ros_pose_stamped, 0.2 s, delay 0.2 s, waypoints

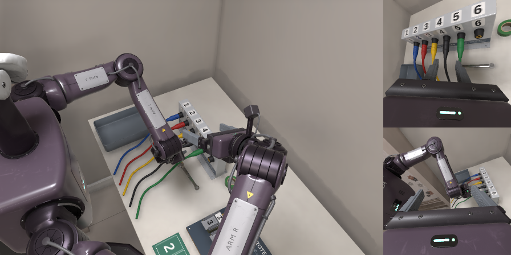R 469 -82 1450, -21 88 -44, 94 6 -33, 110. L 521 189 1014, 56 44 -71, 4 -86 -50, 38. Base. Camera 209 -510 2064, 29 57 -77, 90 -43 2
right_pose: {position: {x: 0.4694, y: -0.0823, z: 1.4504}, orientation: {x: -0.640, y: -0.555, z: -0.246, w: 0.470}}
right_gripper: {position: 0.1100}
left_pose: {position: {x: 0.5206, y: 0.1885, z: 1.0139}, orientation: {x: -0.922, y: 0.056, z: -0.285, w: 0.255}}
left_gripper: {position: 0.0383}
base: {forward: 0.0000, left: 0.0000, turn_left: 0.000}

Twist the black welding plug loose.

right_pose: {position: {x: 0.4703, y: -0.0852, z: 1.4508}, orientation: {x: -0.640, y: -0.555, z: -0.247, w: 0.471}}
left_pose: {position: {x: 0.5382, y: 0.2022, z: 0.9939}, orientation: {x: -0.922, y: 0.057, z: -0.286, w: 0.253}}
left_gripper: {position: 0.0353}
base: {forward: 0.0000, left: -0.0002, turn_left: 0.000}
